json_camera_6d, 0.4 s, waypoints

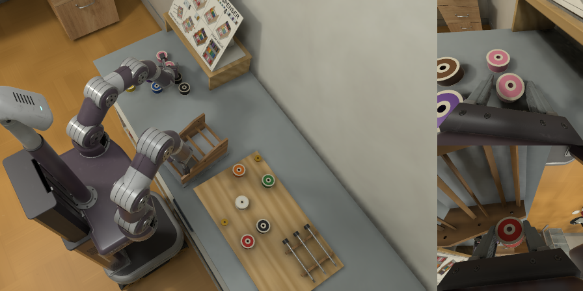R -203 10 1568, -32 -8 94, -76 61 -21, 55. L -247 -397 1874, -6 -48 87, 100 -4 5, 69. Base. Camera 1548, 2 -43 -90
{"right": {"position": [-0.203, 0.010, 1.568], "rotation": [0.560, 0.786, 0.262, -0.762, 0.613, -0.209], "gripper": 0.055}, "left": {"position": [-0.247, -0.397, 1.874], "rotation": [-0.012, -0.876, -0.483, 0.998, -0.038, 0.045], "gripper": 0.069}, "base": [0.000, 0.000, 0.000]}

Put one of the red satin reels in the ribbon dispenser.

{"right": {"position": [-0.207, 0.025, 1.601], "rotation": [0.553, 0.788, 0.270, -0.763, 0.609, -0.216], "gripper": 0.046}, "left": {"position": [-0.248, -0.397, 1.874], "rotation": [-0.011, -0.876, -0.483, 0.998, -0.038, 0.046], "gripper": 0.069}, "base": [0.000, 0.000, 0.000]}
